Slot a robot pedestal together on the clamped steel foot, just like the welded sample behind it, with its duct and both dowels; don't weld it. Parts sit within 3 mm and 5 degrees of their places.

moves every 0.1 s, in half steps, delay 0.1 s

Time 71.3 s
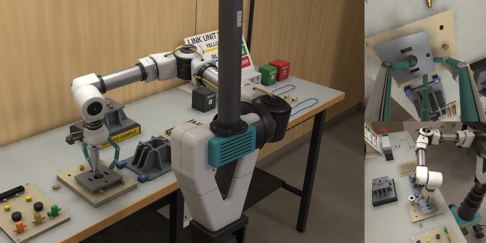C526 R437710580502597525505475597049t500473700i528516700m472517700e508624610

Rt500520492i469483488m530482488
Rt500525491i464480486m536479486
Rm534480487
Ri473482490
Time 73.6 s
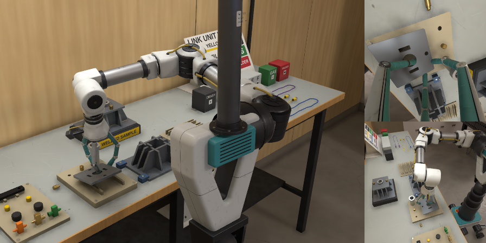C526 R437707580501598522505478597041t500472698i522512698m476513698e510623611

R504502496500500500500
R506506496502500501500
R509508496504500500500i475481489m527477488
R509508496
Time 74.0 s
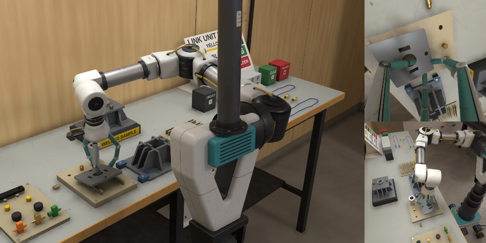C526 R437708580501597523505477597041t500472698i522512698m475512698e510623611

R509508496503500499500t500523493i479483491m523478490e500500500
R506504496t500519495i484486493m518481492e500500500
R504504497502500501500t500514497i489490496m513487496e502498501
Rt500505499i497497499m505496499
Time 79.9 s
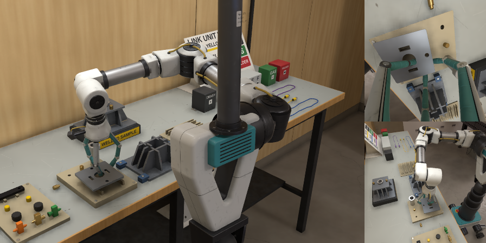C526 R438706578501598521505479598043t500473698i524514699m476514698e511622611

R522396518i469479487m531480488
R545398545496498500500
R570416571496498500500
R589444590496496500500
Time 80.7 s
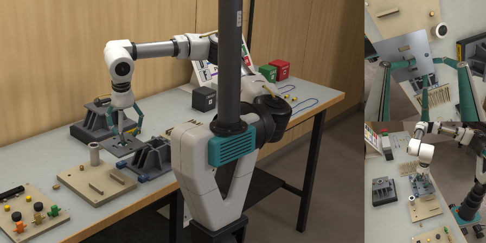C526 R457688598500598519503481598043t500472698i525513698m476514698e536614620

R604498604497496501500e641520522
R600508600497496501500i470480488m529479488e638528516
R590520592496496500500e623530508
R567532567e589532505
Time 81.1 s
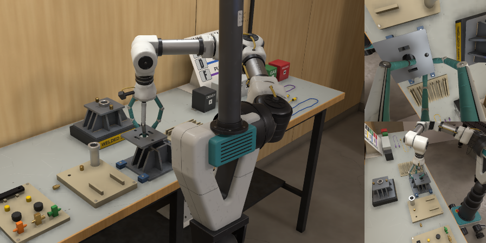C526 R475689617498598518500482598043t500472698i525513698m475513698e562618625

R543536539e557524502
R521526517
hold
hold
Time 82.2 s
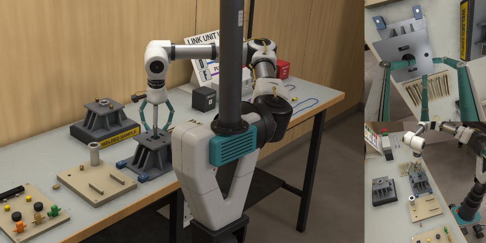C526 R480695623499598518500482598043t500472698i525512698m475513698e569621625

R501508498
R502508496
R500506496
R498502495
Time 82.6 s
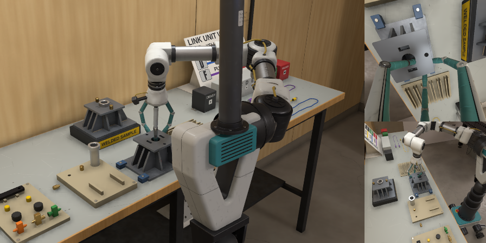C526 R480698623498598517499483599043t500472698i525512698m475513698e569622625

Ri472478487m528478488
hold
hold
hold
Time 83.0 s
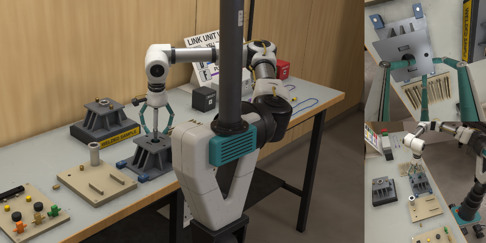C526 R480699623498598517499483599043t500471698i524512698m475512698e569622625

hold
hold
Rt500527491i473479488m529479488
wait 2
R500496496
R500502496500500500500t500521494i480483492m522484492
Rt500507498i493494498m507495498
R500498496t500499500i500501500m499500500
Rt500499500i501501500m499501500
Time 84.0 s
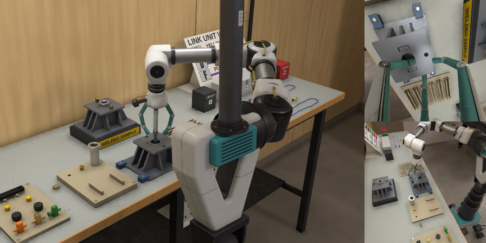C526 R480699623498598518499482598045t500470698i525512698m474512698e569623625

Rt500499500i501501500m499501500
Rt500499500i501500500m499500500
Rt500495500i505503500m495503500
Rt500490500i509506500m491506500
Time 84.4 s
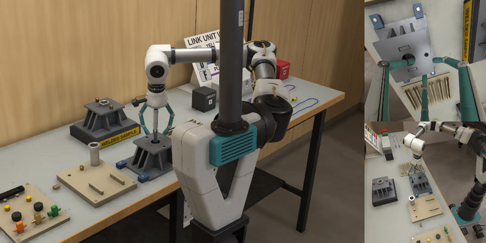C526 R480699623498598517499483598050t500468699i527514699m472514699e569623625

Rt500492501i507505501m494505501
Rt500497501i503503501m497503501
hold
Ri500501500
hold
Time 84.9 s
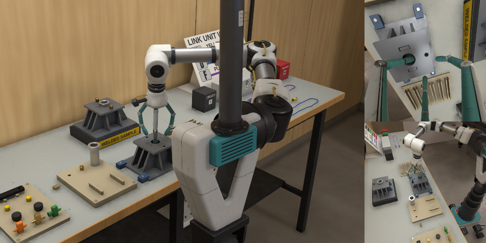C526 R480699623498599517499483599068t500459700i535520699m465520700e569623625

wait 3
R501498498
hold
hold
R499480497
R497462496
R487434491499506502500
R472418484497516501500t500503500i498499500m503499500
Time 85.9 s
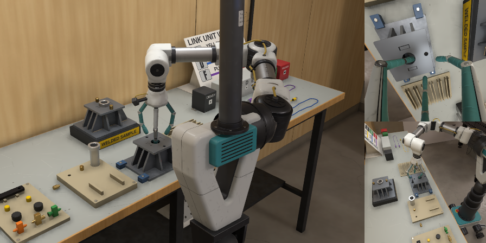C526 R480697623498599517499483599068t500459700i535520699m465520700e569622625

R442426469494534504500t500505499i495497499m506497499
R411444455490552506500t500513498i483491497m517491497
R387470443489564508500t500503500i497498500m503499500e387482492
R377484438487570507500t500496501i505503501m495503501e377488487
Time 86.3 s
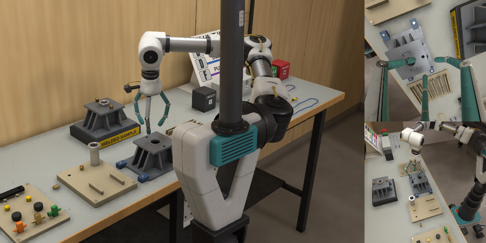C526 R473686619498599515513486598052t500466699i528516698m473515698e561618625

R372492438488574505500e373494481
R373496436488574505500e374498475
R373498436488574505500
R375500437488574505500
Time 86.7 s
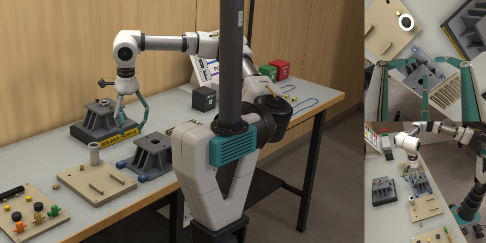C526 R454685610500600508550493587062t500463700i532519699m468518699e541616622

R380506440489570504500
R391514445492564503500
R416522458495548502500
R447526471496532503500
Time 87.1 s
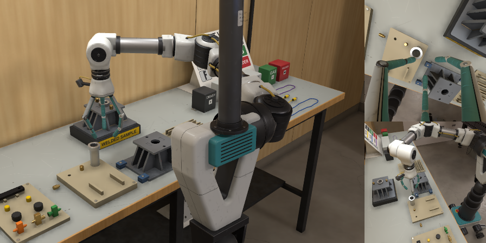C526 R435686601501600502579498562062t500463700i532519699m468518699e522617616

R474520485
R490512493499508502500
hold
hold
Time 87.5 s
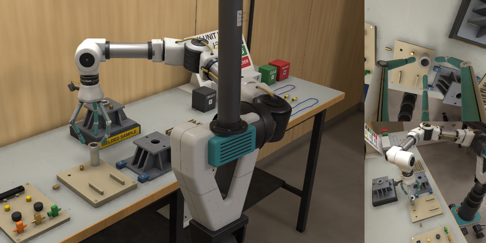C526 R428690597500600500587500550062t500463700i532519699m468518699e516619613

hold
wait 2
R500504496
R500512496
R500518496
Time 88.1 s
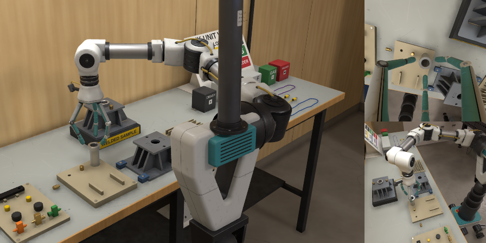C526 R428690597500600500587500550062t500463700i532519699m468518699e516619614

R499520497
R499522497
R500526496t500503500i498499500m502499500
R500522496t500508500i493496500m507496500
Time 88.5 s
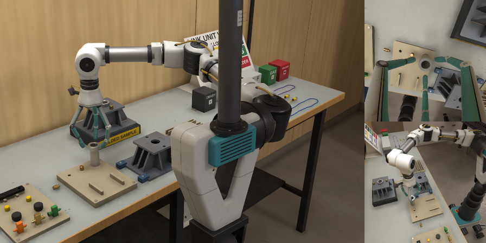C526 R428694597500600500587500550061t500463700i532519699m468518699e516621614

Rt500512500i490494500m510494500
R501506498t500512500i490494500m510494500
Rt500504499i496498499m504498499
Rt500511496i485491495m515492495
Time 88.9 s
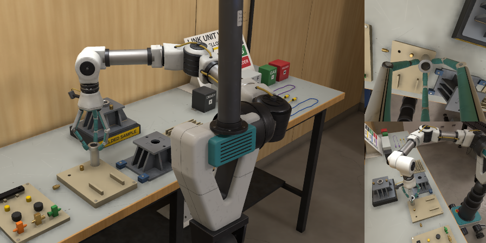C526 R428696597500600500587500550038t500476700i523513699m478512699e516622614

Rt500520493i474485490m525485490
R499498497t500526491i467481487m532482487
Rt500528490i464479484m535480484
Rt500524492i468481487m531482487
Rt500518495i475485491m524486491
hold
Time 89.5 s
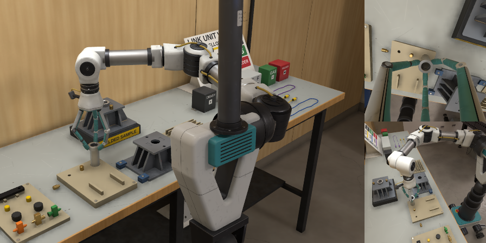C526 R428696597500600500587500550035t500477698i522513698m480512698e516622614

hold
R499490497
R499482497
R500474496
R500472496t500521494i471483489m528484489
R502478496t500524492i468481487m531482487
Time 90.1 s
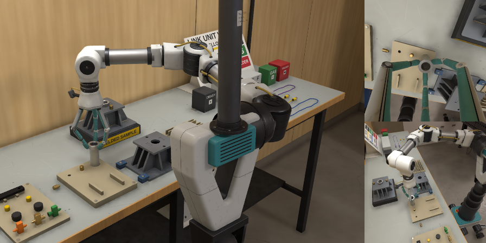C526 R428695597500600500587500550035t500477698i522513699m480512698e516622614

R502484496t500527490i464479484m535480484
hold
Rt500526491
Ri465478484m535479484
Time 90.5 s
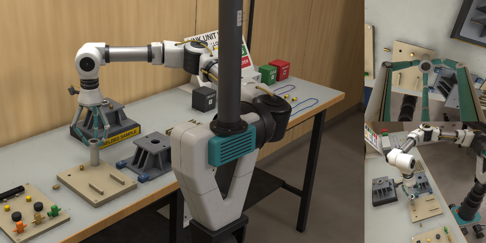C526 R428693597500600500587500550034t500478698i521513698m480512698e516621614

R499496497
hold
hold
R499478497
R500458496
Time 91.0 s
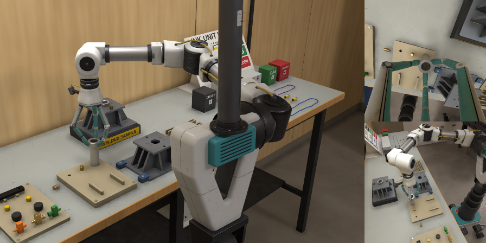C526 R428692597500600500587500550034t500478698i522513698m480512698e516620614

R502424496
R510400498502504501500
R533388505500514500500
R561392513500526500500
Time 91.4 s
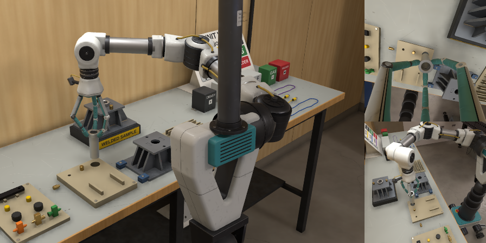C526 R429679597500600500588500548034t500478698i522513698m480512698e517614613

R593418520500540500500e587458528
R616444527500550500500e613468537
R632470531500556500500
R638484534498560499500
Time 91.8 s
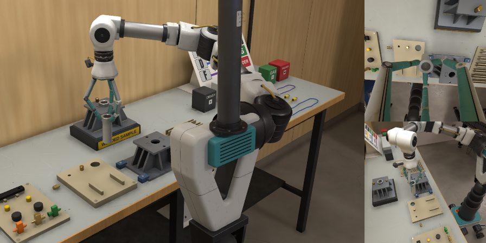C526 R443670601499600500595501530034t500478698i522513698m480512698e528609616

R639492532498560499500
R637498531499560497500
R633500529499558497500
R623502526499554497500
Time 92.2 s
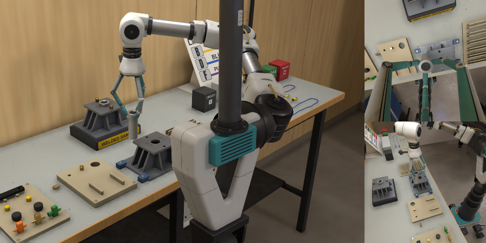C526 R464669607499600500600501498034t500478698i522513698m480512698e549609622

R596508519499542497500
R565514513499528497500
R534512504499516497500
hold
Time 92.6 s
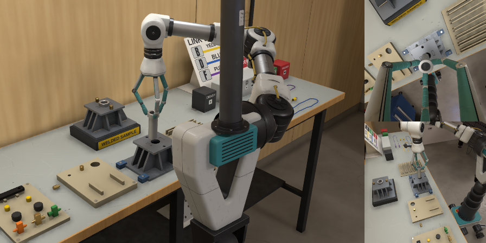C526 R479671610499600500597500476034t500478698i522513698m480512698e565611623

hold
hold
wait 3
R498502499501500498500
R498508499
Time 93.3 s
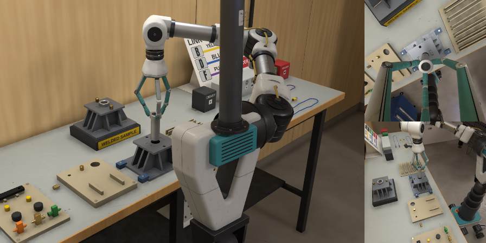C526 R480671610500600499597500474034t500478698i522513698m480512698e567612623

R498514499
R499514497501500498500
R499514497t500525492i464478483e506502501
R499514497
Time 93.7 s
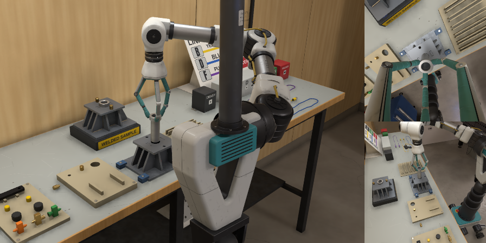C526 R480674610501600499597499474034t500478698i522513698m480512698e566612624

hold
hold
hold
hold
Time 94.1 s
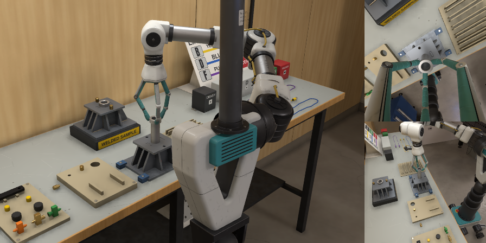C526 R480676611502600500597498474034t500478698i521513698m480512698e566612624

hold
R500512496
R500530496
R502550496
R501562498
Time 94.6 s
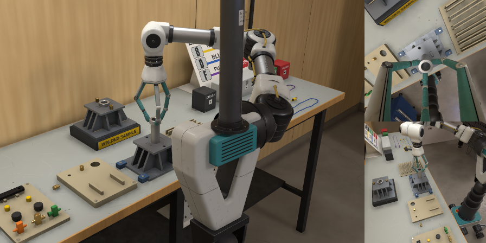C526 R480678610502600500597498474034t500478698i521513698m480512698e566613624

R502566496
R500566496
R500556496
R499542497
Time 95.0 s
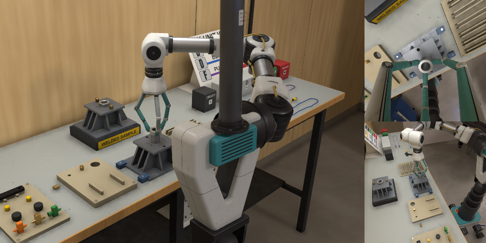C526 R480688611502600500597498474034t500478698i521513698m480512698e567618625

R499528497
R499518497
R500510496
hold
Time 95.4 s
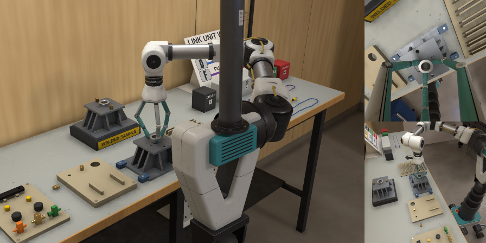C526 R480695611502600500597498474034t500478698i521513698m480512698e566621625

hold
R499498497
hold
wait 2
Rt500519495i472483489m527484489
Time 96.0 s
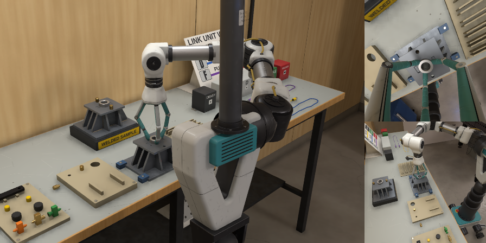C526 R480695611502600500597498474035t500477698i522513699m480512698e566621625

R499496497t500506498i490494497m510494497
Rt500499500i501500500m499500500
Rt500499500i501501500m499501500
Rt500499500i501501500m499501500
Rt500498500i501501500m499501500
Rt500494500i505502500m495503500
Rt500494500i505502500m494503500
Rt500495501
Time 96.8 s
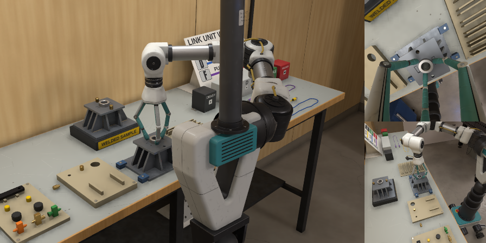C526 R480695611502600500597498474047t500471698i527515699m475515699e566621625

R500488496t500497501i501501501m498501501
R500470496
R485454490500504500500t500505500i496498500m504498500
R456444480500516500500t500511500i491495500m509495500e457468496
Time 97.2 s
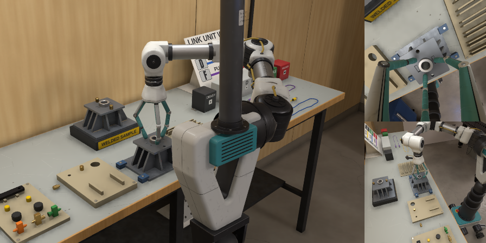C526 R480693610502600500597498474053t500467699i529517700m471517700e566621625

R422448468500528500500t500503500i495497499m505497499
R392462457500540500500t500511497i483490495m517490495
R375478450502546501500t500503500i498498500m502499500
R366490446502548501500t500505499i495497499m505497499
